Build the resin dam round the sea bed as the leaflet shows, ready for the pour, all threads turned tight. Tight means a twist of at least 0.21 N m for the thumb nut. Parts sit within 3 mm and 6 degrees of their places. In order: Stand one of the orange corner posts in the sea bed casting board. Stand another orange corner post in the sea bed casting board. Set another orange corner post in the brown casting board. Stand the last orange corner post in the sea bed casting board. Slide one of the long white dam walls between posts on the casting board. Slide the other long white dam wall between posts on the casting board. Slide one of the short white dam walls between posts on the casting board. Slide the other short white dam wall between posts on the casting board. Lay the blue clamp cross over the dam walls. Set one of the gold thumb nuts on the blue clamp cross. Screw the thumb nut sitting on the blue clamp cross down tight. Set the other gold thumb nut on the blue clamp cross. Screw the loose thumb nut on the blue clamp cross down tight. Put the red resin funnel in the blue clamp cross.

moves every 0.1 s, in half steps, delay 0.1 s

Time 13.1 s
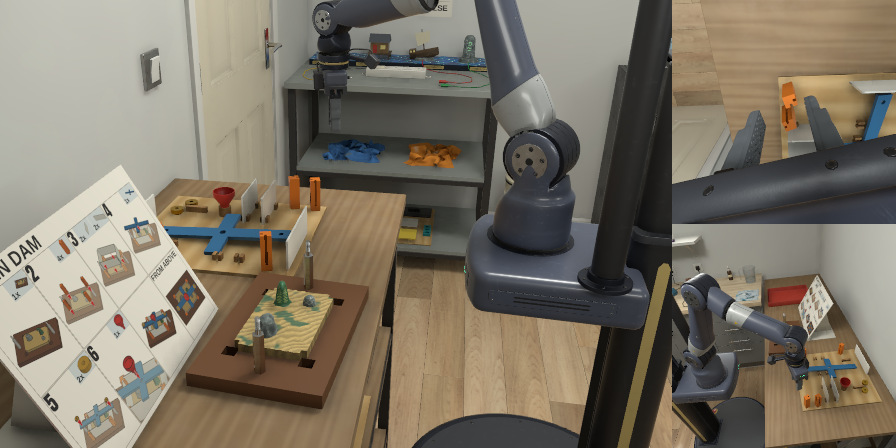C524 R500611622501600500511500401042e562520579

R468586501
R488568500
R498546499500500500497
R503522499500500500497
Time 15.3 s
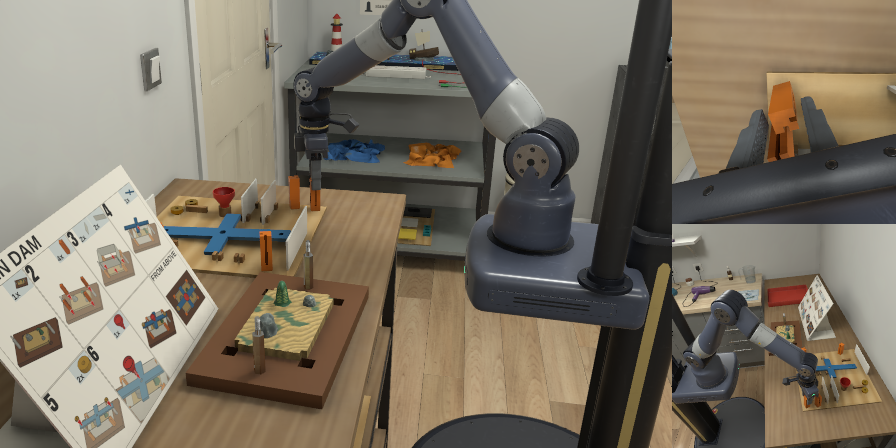C524 R493643621500600501514501401036e549531586

hold
hold
R500498500500500500464
hold
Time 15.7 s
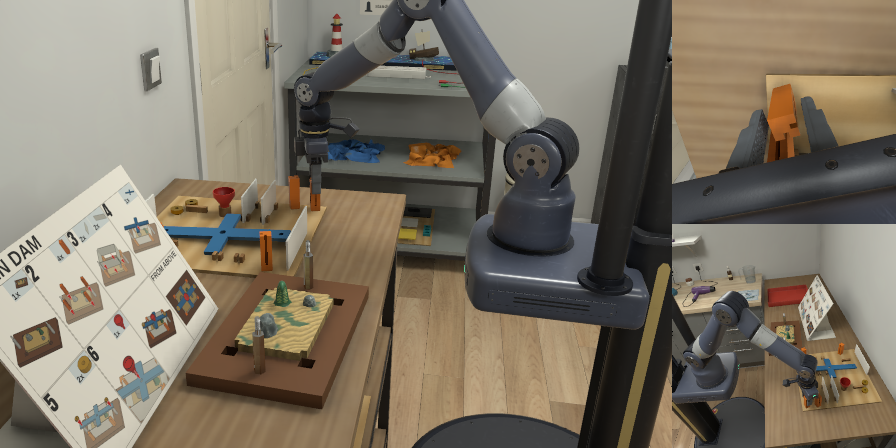C524 R493644621500600501514501401036e549531586

hold
hold
hold
hold
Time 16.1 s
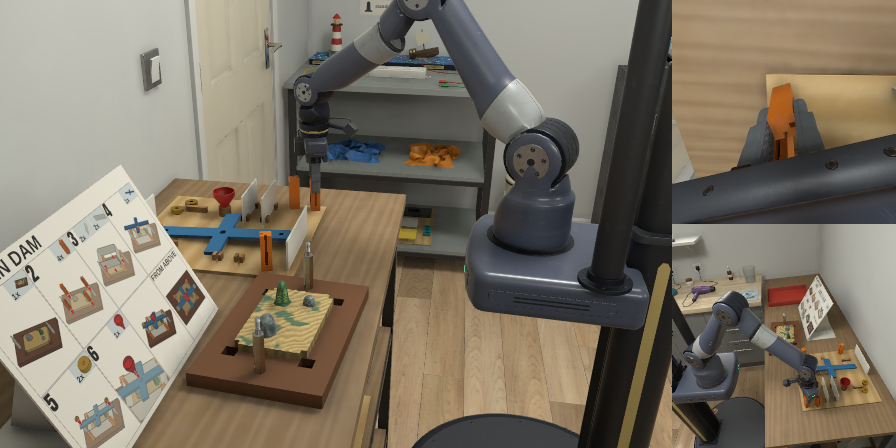C524 R493644621500600501514501401021e549532586

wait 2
R503480499
R502456497500498500500
R500430486500494500500
R496414469500490500500
R491416444500482500500
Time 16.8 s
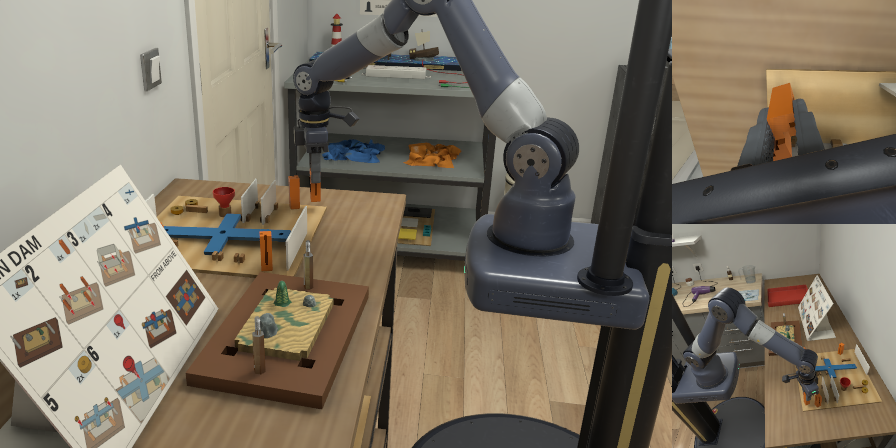C524 R493633619500600501517501401021e554526581

R487432417500472500500
R484458394498464499500
R482480378498460499500
R480494374500458500500
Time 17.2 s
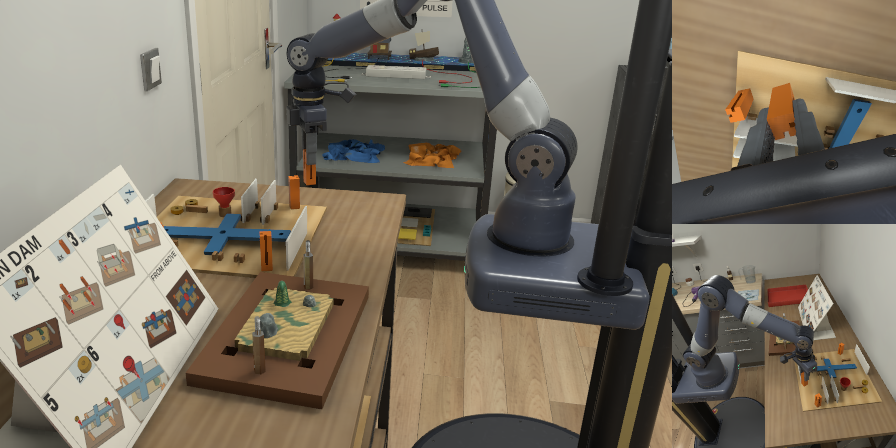C524 R490621600500600501538501408021e558520570

R480498374499458502500
R481498375497458501500
R481498373498456499500
R479500371498456499500
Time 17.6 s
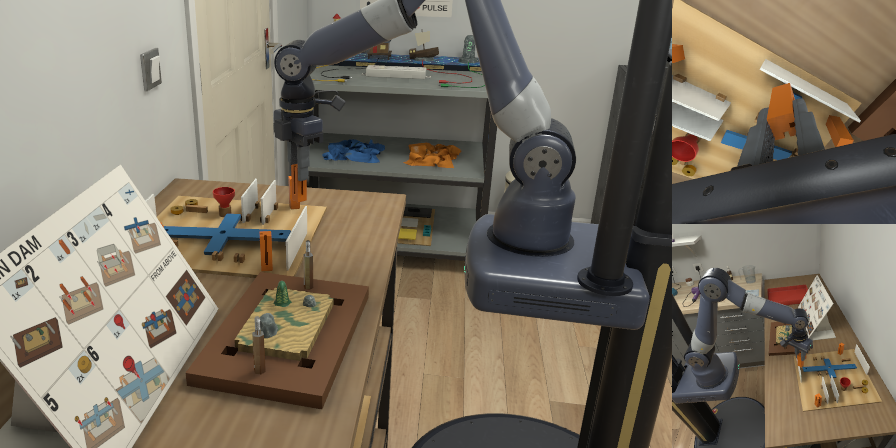C524 R485621572500600501565501424021e557519559

R478500373498458499500
R478498373497458501500
R481500373499458502500
R481502375499458502500
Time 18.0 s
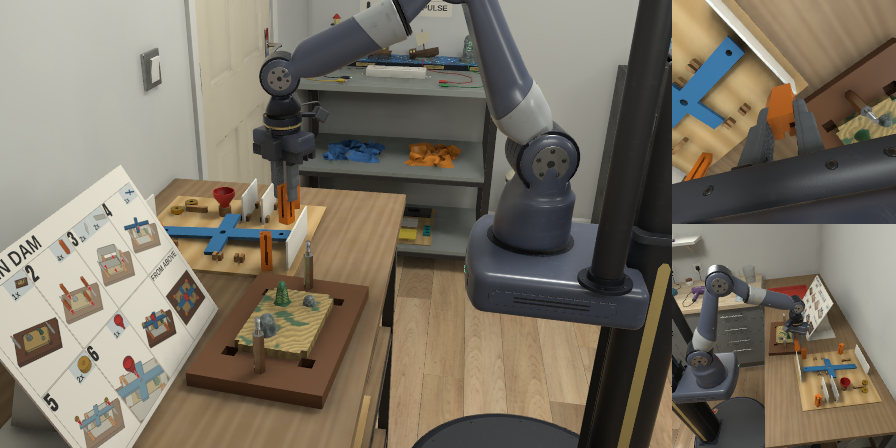C524 R481621544500600501586500449021e554520548

R480510381498460499500
R486536409498468499500
R490560438497478501500
R495556471499490502500
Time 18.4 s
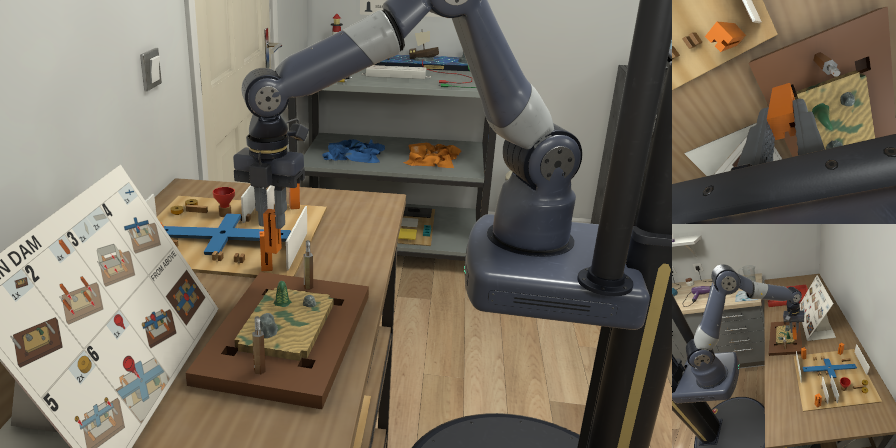C524 R477626521501600501597500474021e547526539

R498540492
R502520501
hold
hold
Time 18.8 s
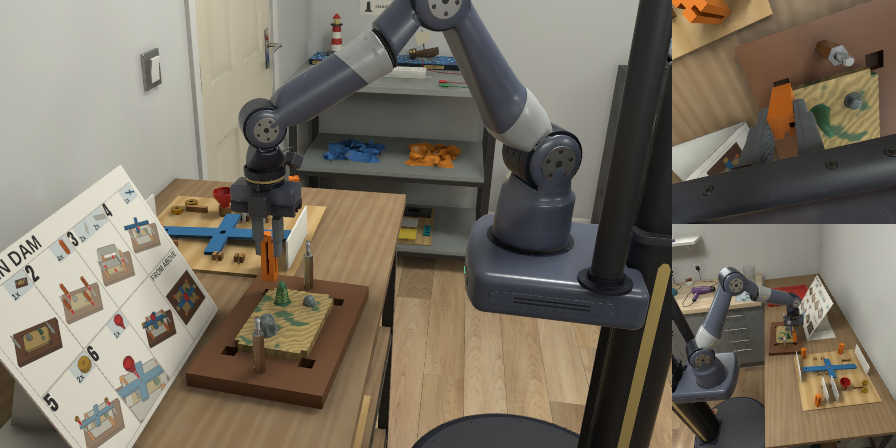C524 R477634518500600501597500476021e545528537

hold
hold
hold
R502498504
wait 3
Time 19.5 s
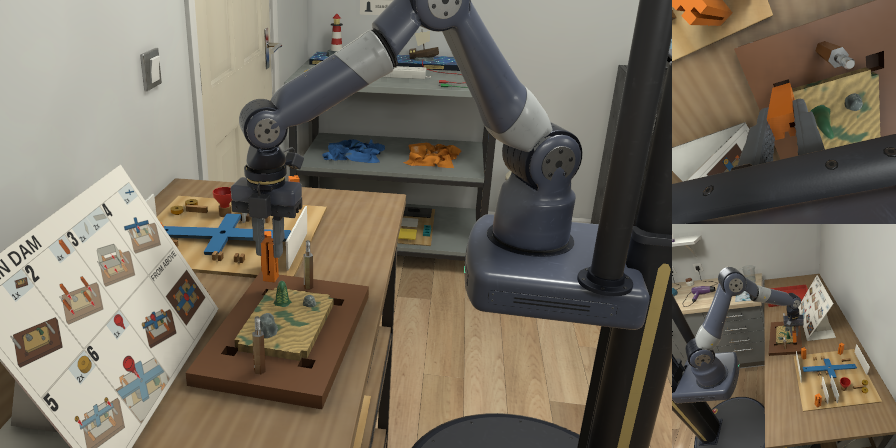C524 R477634519500600500597500476021e545528538

R500500500
R498502499
R499506497
R501508498
R502508501
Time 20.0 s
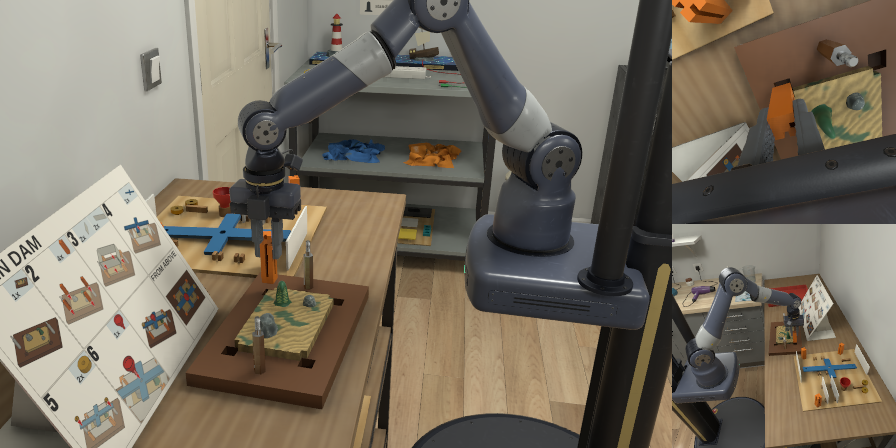C524 R476635518500600501597500476021e544529537

R502508501
R502510501
R502510501
R502508501
